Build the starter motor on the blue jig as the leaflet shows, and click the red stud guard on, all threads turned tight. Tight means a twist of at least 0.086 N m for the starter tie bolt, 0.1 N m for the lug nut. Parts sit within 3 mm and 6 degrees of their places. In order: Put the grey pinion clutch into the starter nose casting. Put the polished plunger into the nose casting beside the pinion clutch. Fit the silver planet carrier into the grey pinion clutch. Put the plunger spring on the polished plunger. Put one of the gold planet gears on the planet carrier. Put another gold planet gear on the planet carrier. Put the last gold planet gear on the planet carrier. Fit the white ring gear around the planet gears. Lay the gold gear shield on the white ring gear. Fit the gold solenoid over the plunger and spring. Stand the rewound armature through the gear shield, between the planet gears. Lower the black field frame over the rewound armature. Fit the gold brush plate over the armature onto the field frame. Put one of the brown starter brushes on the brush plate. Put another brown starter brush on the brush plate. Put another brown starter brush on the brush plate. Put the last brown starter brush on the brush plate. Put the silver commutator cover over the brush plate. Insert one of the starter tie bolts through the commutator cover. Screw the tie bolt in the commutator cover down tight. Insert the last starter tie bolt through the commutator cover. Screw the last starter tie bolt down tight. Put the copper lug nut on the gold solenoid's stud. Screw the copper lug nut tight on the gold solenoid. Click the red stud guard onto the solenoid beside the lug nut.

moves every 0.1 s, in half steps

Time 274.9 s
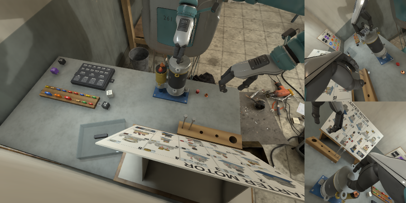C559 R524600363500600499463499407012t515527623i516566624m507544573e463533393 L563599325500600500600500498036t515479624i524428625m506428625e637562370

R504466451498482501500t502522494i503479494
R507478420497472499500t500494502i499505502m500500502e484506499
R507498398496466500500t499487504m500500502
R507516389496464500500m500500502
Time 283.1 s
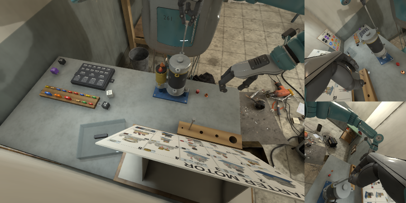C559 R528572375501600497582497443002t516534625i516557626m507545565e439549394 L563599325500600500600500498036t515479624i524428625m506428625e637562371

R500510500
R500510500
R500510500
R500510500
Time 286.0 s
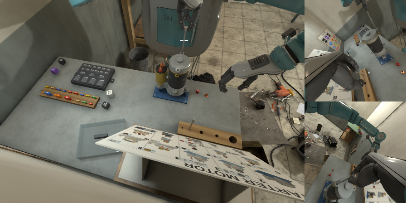C559 R527577375502600496582496443002t516534625i516557626m507545564e437553394 L563599325500600500600500498036t515479624i524428625m506428625e637562371

R500540500
R500548500
R500554500
R500556500
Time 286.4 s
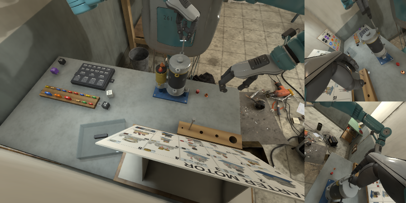C559 R527588375502600496582496443002t516534625i516557625m507545564e436558394 L563599325500600500600500498036t515479624i524428625m506428625e637562371

R500554500
R498550501
R498542501
R500532500
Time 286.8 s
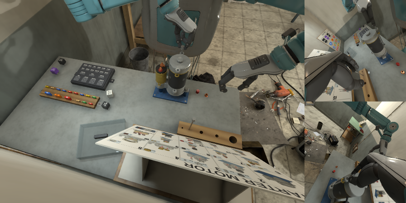C559 R527597375502600496582496443002t516534625i516557625m507545564e435565394 L563599325500600500600500498036t515479624i524428625m506428625e637562371

R500522500
R500510500
hold
hold
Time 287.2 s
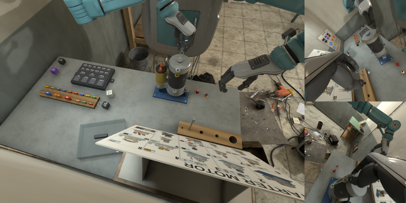C559 R527599375502600496582496443002t516534625i516557625m507545564e435567394 L563599325500600500600500498036t515479624i524428625m506428625e637562371

hold
R503502501500500504500
R504504500500500509500
R504504500
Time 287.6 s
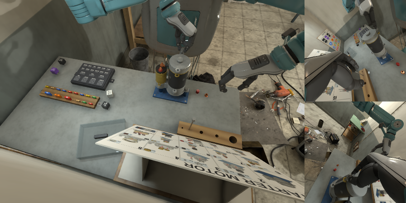C559 R528600375499600496582499443002t516534625i516557625m507545564e436566393 L563599325500600500600500498036t515479624i524428625m506428625e637562371

R502506499
R500506500
R500506500
R500504500
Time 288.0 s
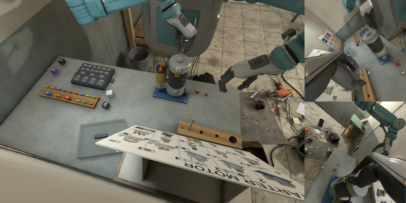C559 R528601375498600496582500443002t516534625i516557625m507545564e437566393 L563599325500600500600500498036t515479624i524428625m506428625e637562371

R500504500
R500504500t501508497m500500501
R500506500t501507498i501496499
Rt501508498i501495499
R500500500t501509497i501494498m500500499
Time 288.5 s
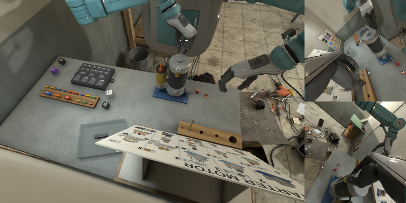C559 R528602375498600496582499443002t516534624i516557625m507545565e437567393 L563599325500600500600500498036t515479624i524428625m506428625e637562371

hold
Ri501493498
Rm500500499
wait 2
R502500499500518500500t500506498i500496498
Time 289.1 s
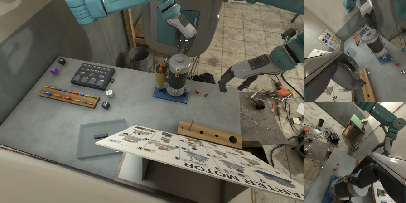C559 R528602375498600496582499443001t516534624i516557626m507545563e437567393 L563599325500600500600500498036t515479624i524428625m506428625e637562371

R502500499500540500500i500496499m499500501
R501500497500562500500i500497499m499500502
R499500498500576500500m500499502
R499500498500582500500t501506499
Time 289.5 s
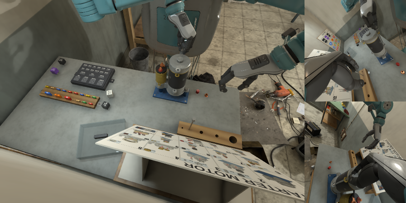C559 R528602375497600498553500415002t515534624i516557626m506545565e443563390 L563599325500600500600500498036t515479624i524428625m506428625e637562371

R501500497500584500500m500500501e571454480
R501500497501584502500e578420490
R500500500501582502500e577398501
R500500500500570500500t502508498i501496499e569408512
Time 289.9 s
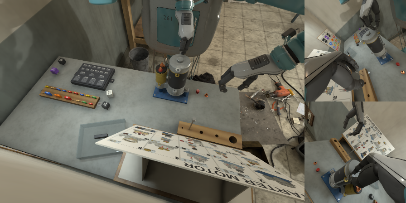C559 R528602374495600500491500400002t515534624i516557626m506544566e458549387 L563599325500600500600500498036t515479624i524428625m506428625e637562371

R499500498499554498500t501506498e553442511
R499500498499530498500t500502500i500498500
Rt500499500i499500500
R500500500500502500500t500498500i499501500
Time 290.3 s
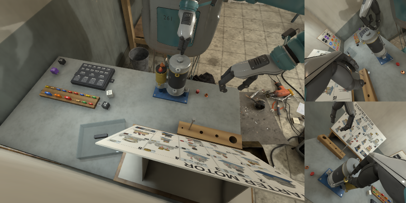C559 R527601374496600500472499404004t515532625i516558626m506544566e465541389 L563599325500600500600500498036t515479624i524428625m506428625e637562371

Rt501498500i500503500
Rt501498500i500503500
Rt500496500i499507500m500500501
Rt500498500m500499503
Rm500499504
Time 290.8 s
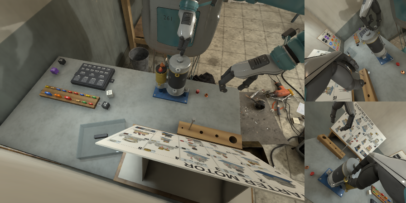C559 R527601374496600500472499404010t515529625i515563626m506544567e465541389 L563599325500600500600500498036t515479624i524428625m506428625e637562371

Rm500499504
Rm500499504
hold
R500500500500496500500t500501500i500499500m500500502
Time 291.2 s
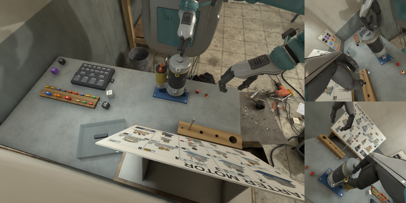C559 R528602374496600501472499404010t515529625i515565626m506543572e465541389 L563599325500600500600500498036t515479624i524428625m506428625e637562371

R498500501498476496500m500501502
R497500504496452493500
R497500504498426492500
R498500501500406496500e400526519
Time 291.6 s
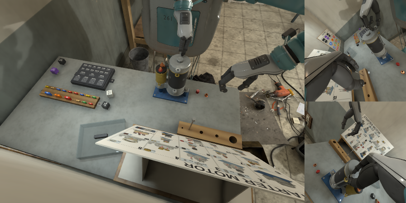C559 R527602375500600499503499400009t515530625i515564626m507544574e455544390 L563599325500600500600500498036t515479624i524428625m506428625e637562371

R499500498500396500500
R500500500500394500500
R500500500500396500500
R499498498501400497500
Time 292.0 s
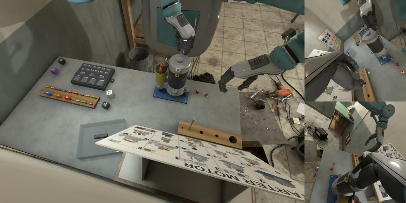C559 R527602375500600499570499428009t515530625i515564626m507544574e436551395 L563599325500600500600500498036t515479624i524428625m506428625e637562371

R499500498501404497500
R499500498499406498500
R499500498498404501500
R499500498498398501500
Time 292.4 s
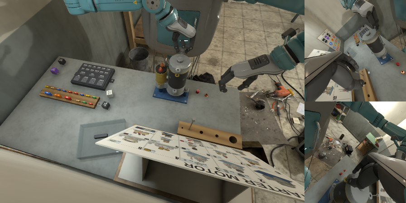C559 R527601375502600500599498488009t515530625i515564626m507544574e434561395 L563599325500600500600500498036t515479624i524428625m506428625e637562371

R502500499500404500500
R502500499502420499500
R501500502500448500500
R501500502498476501500
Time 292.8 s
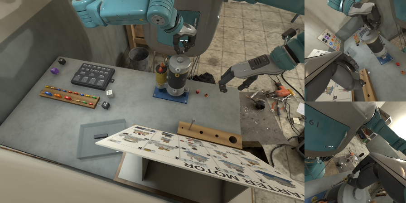C559 R527601374502600502592498540009t515530625i515564626m507544574e443568390 L563599325500600500600500498036t515479624i524428625m506428625e637562371

R500500500498494501500
hold
R500500500500500500500
Rt500504500i501495500
R498502501500502500500t500506500i501493500
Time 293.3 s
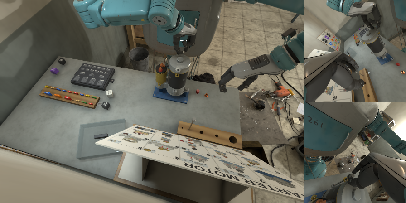C559 R527601375502600501589498545006t515531625i516562626m506544574e444568389 L563599325500600500600500498036t515479624i524428625m506428625e637562371

R498502501500506500500t500506500i501493500
R500502500500512500500t500506500i501493500
R499500498500520500500t500502499i500496499
R499500498500544500500t501506498i501493497m500500499
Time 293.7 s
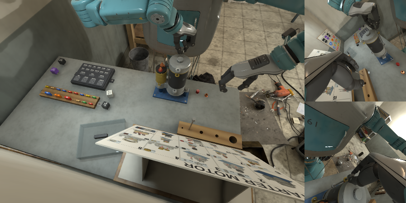C559 R527601375502600501594498534001t515535625i516558627m506544574e442568390 L563599325500600500600500498036t515479624i524428625m506428625e637562371

R497502499498570501500t501510496i502489495m500500497
R497502499498588501500t501511496i502488495e454452528
R498500501500594500500m500500497
R498500501502594499500m500500497
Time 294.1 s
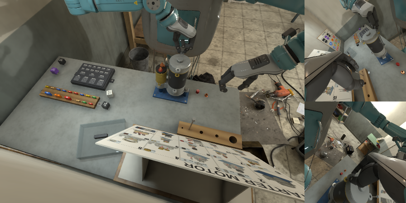C559 R527602375501600499598499482000t515536624i516558626m507544571e433559395 L563599325500600500600500498036t515479624i524428625m506428625e637562371

R498500501499594498500i502488496m500500497e497458508
R498500501500594500500m500500497
R500500500500600500500
R501500502500608500500t502509497m500500497
